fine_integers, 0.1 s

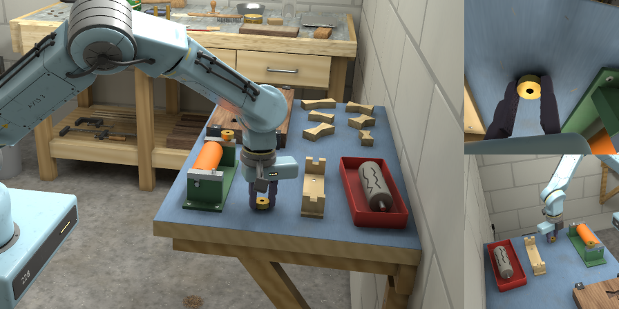R 599 118 18, 0 1 -100, -93 -38 0, 27. Camera 683 -867 571, -12 90 -42, 99 15 3
59887,11808,1841,-26044,17467,95,2692

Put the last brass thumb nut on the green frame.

59889,11803,2194,-26035,17469,91,17
